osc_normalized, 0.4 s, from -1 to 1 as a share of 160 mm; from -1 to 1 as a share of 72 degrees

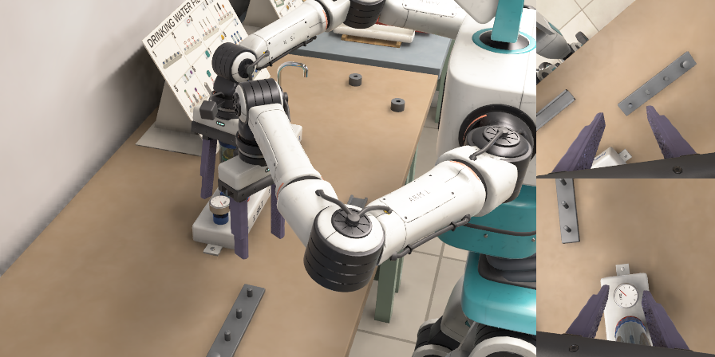R 520 136 956, 5 20 -98, 97 -25 0, 54. L 391 283 998, 0 0 -100, 48 87 0, 69. Base. Camera 51 1238 1807, 27 -78 -56, -95 -32 0

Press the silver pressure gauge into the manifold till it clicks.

[-0.164, 0.093, 0.400, 0.000, 0.000, 0.000, 0.16, 0.000, 0.000, 0.000, 0.000, 0.000, 0.000, -0.07, 0.000, 0.000, 0.000]
